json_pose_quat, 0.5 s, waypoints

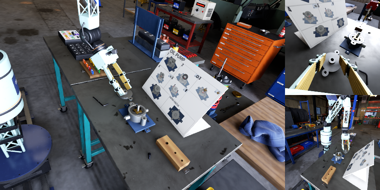R 645 -403 41, 34 -60 -73, -87 -49 0, 63. Base. Camera 197 -1081 631, 53 60 -61, 81 -56 16
{"arm": {"position": [0.645, -0.403, 0.041], "rotation": [0.187, 0.801, -0.469, 0.320], "gripper": 0.063}, "base": [0.000, 0.000, 0.000]}

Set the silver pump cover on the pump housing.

{"arm": {"gripper": 0.009}, "base": [0.000, -0.001, 0.000]}
